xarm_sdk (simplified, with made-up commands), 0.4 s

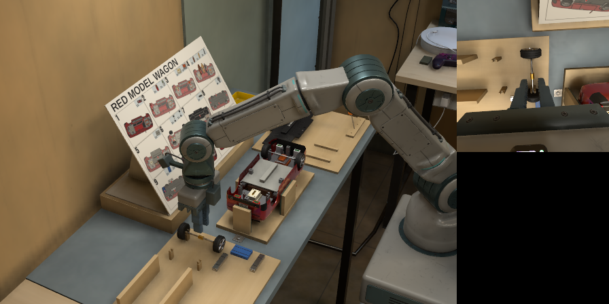R 517 344 72, 0 0 -100, 4 -100 0, 18. Camera -48 1219 983, 40 -72 -57, -88 -48 -2
arm.set_servo_cartesian([517.5, 343.9, 72.1, -179.8, -0.1, 2.3])
arm.set_gripper_position(138)

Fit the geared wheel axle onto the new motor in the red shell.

arm.set_servo_cartesian([518.1, 345.1, 60.3, -179.7, -0.6, 0.5])
